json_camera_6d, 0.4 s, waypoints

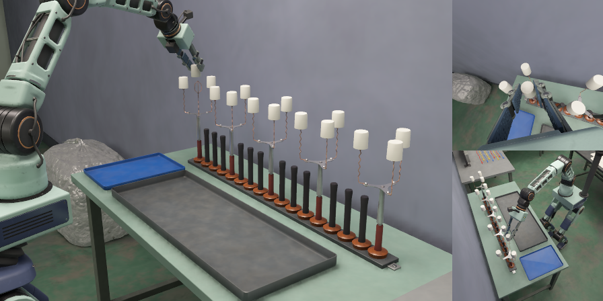R -108 -293 1860, 34 47 81, 88 13 -45, 32. Base. Camera 696, -2 -95 -32
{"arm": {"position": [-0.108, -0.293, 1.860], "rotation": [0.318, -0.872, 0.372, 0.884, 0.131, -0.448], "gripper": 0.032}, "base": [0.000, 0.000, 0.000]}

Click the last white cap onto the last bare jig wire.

{"arm": {"position": [-0.103, -0.258, 1.867], "rotation": [0.319, -0.872, 0.372, 0.884, 0.132, -0.448], "gripper": 0.000}, "base": [0.000, 0.000, 0.000]}
